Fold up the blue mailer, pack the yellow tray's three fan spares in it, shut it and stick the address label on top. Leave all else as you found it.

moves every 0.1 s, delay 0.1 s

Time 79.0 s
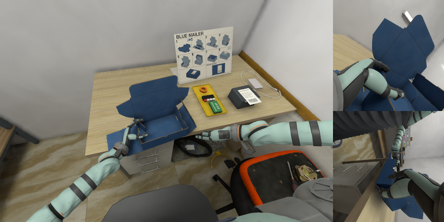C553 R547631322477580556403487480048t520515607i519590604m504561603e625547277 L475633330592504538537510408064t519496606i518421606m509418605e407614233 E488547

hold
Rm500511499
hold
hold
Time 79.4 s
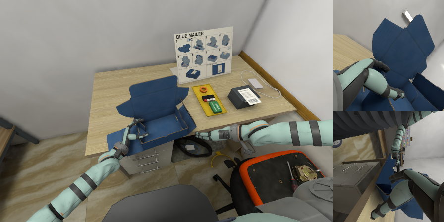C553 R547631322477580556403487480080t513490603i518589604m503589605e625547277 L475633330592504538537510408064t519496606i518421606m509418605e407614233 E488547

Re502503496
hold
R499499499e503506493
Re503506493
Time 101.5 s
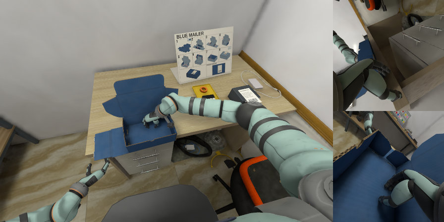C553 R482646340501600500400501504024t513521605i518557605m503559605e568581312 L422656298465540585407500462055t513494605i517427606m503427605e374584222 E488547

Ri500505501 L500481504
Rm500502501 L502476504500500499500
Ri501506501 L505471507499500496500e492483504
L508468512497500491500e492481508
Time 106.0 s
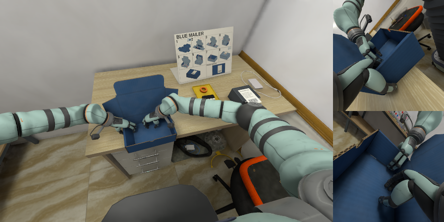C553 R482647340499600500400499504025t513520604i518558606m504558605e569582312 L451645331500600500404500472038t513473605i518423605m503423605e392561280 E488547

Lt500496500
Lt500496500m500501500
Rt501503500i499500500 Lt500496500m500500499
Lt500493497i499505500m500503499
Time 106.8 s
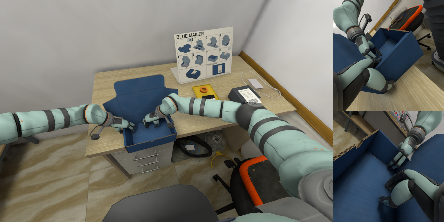C553 R482647340500600500400500504025t512520605i517558605m504558605e569582312 L451646331500600500404500472022t513465603i517431606m503430605e392561280 E488547

Lt505469482m500510498
L504499501t504470482m500507498
Li499514497m500503499
Rt502505499i501500500 Lm500501500
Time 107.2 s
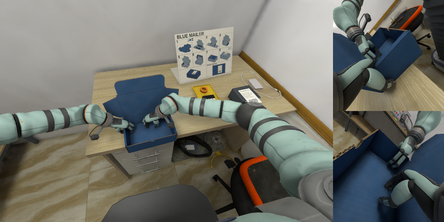C553 R483647340500600500400500504026t512519605i517557605m504558605e569581312 L450646331500600500404500472011t513462602i518439605m503438603e392561280 E488547

Rt502506499i501501500 Lt504476486i499508498m500499501
Lt503480489i500506499m500498501
Lt503482491i500504499m500499500
Rt501506500 Lt502485492i500503499m500499500
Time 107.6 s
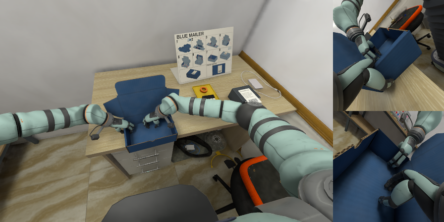C553 R483647340501600500400501504022t513522604i518556605m504557605e569581312 L451646331500600500404500472012t513461602i518438605m503436604e392561279 E488547

Ri500503501 L503499501t502486493i500502499m500499500
Rm499502501 Li500502500m500498500
Rt501500500i500504501 L503499500t502487494i500502500
Rt500498501 Li500506499m500502500
Rt500496501i500505501 Lt501485494
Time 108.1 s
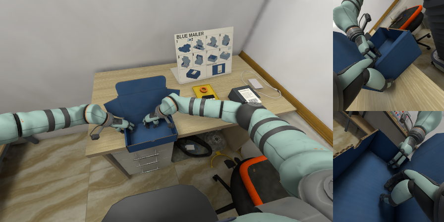C553 R482647340500600500400500504017t514526604i518556605m503557605e569582312 L451646331500600500404499472012t513461602i518438605m503436604e392561280 E488547

Rt500495501m500503501 Li500505499
Rt499494501i500506501 Lt503477489i499510498m500504499
Rt499493502i500506502 L502498501t505468480i499518495m500508498
Rt499492502m501503502 Lt505468479i499519495
Rt499491502 L503498501t505466479i500520494m500509498
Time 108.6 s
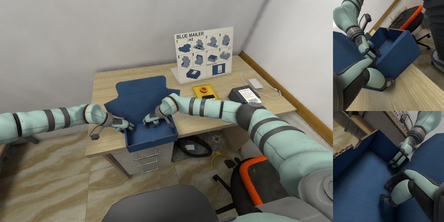C553 R482647340500600500400500504018t513525604i518555605m503558605e569582312 L450646331499600500404499472004t513458602i517442604m503441603e392561280 E488547

Ri500508502 Li500516495
Rt499490501m500503501 Lt505467479
Rt499489501i500510501 Lt505466477
Rm500504501 Li499516494
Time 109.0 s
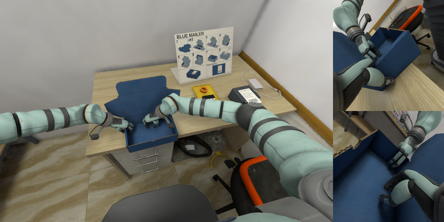C553 R482647340499600500400499504020t513523604i517555605m504557605e569582312 L450646331499600500404499472003t513458603i518442604m503441604e392561280 E488547

Rt499490501i500511501
Rt499491501 Lt505468478i499517494
hold
Lt505469479i500519494m501508498
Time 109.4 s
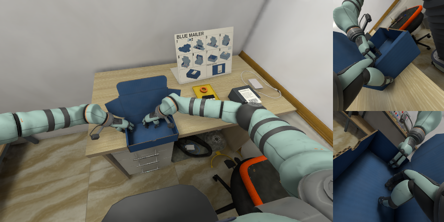C553 R482647340499600500400499504030t513518604i517562605m504559605e569582312 L451646331500600500404500472003t513456603i517441605m503440604e392561280 E488547

Rt499496501i501504501
Ri501502501m500501501
Rt499498501i501501501
R503507499t499499501i501500501 Lt503474484i499516495m500507498
R503500499m499500501 Lt502479488i499512496m500505498
R503492499t499500500i500499500 Lt502483491i500509497m500503498
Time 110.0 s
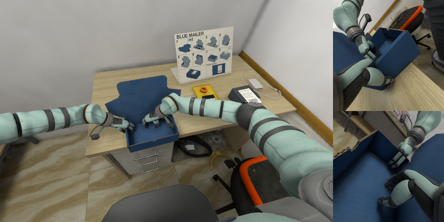C553 R483646340500600500400500505032t512517605i518562606m504560606e569581312 L451646331500600500404500472004t513456603i517440605m504440604e392561279 E488547

R502485499t500502500i500498500 Lt501485493i500507498m500502499
R503476496500498500500t500504499i500496499m500499499 Lt501487494
R504466488500495500500t501503499 Lt501489495i500506499
R503460482500493500500m501499499 Lm500502499
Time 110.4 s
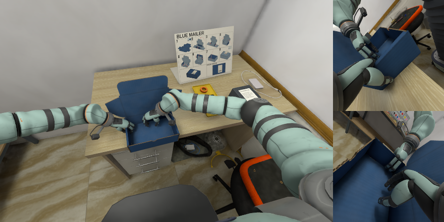C553 R484637337500600500400500501026t512520605i518559606m503559606e573576313 L451646331500600500404500472005t513456603i518439605m504438604e392561278 E488547

R498459478500491500500t500501500 Lm500504499
R490464476500490500500 Lt501489496
R479473476500490500500 Lt501490496
R470482477499491500500 Lt501489495i500508498m500505499
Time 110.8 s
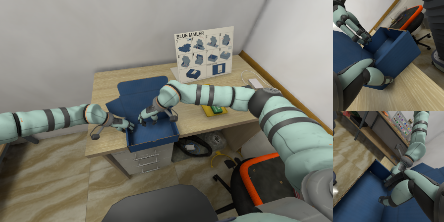C553 R479622328500600501401500487025t512520605i518558606m504558605e572569316 L451646331500600500404500472005t513456603i518439605m503438604e392561279 E488547

R463493480499493500500
R460503482500494500500
R458510484500495500500 Lt501489496
R465513488500496500500
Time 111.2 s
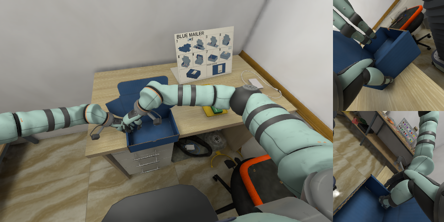C553 R462623320500600500403500478025t512520605i518558606m504558605e556571317 L451646331500600500404500472005t513457603i518439605m503439604e392561279 E488547

R482514493 Li499507499
R496513497
R502511499
R502509500
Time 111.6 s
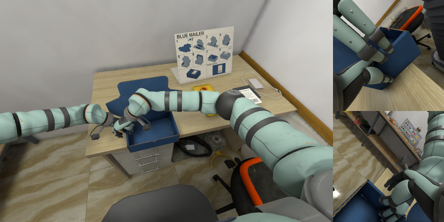C553 R457629319500600500403500476025t512521605i518558606m504558605e550574316 L451646331500600500404500472005t513456604i518439605m503439604e392561279 E488547

R501509500 L501500499
R501508499 L501501499
R501506499
R502504500 L501502499
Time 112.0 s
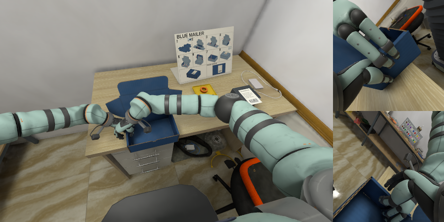C553 R457633319500600500403500476025t512521605i518558606m504558605e550576315 L451646331500600500404500472005t513456603i518439605m503439604e392561279 E488547

R504501501
R504500501 L501502499
R503499500
hold
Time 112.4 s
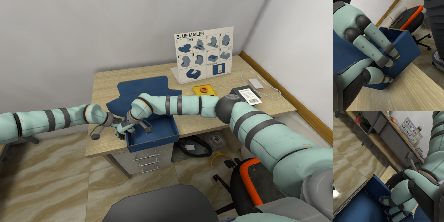C553 R458633319500600500403500476025t512521605i518558606m504558605e551577315 L451646331500600500404500472005t513457604i518440605m503439604e392561279 E488547

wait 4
R502499499
hold
hold
hold
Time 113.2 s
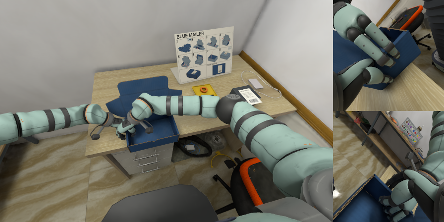C553 R459633319500600500403500476025t512521605i518558606m504558605e551577315 L451646331500600500404500472005t513457604i518440605m503439604e392561279 E488547

L501503499
R501502500 L501505499t502487494i500509498m500506498
R502506500 L501506499t502486494
R502505500 L501506499
hold
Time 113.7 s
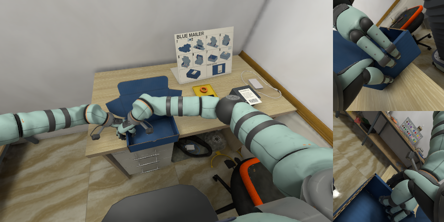C553 R459635319500600500403500476025t512521605i518558606m504558605e551578315 L451646331501600500404501472004t513457604i518440605m503440603e392562279 E488547

hold
L500506498
hold
hold
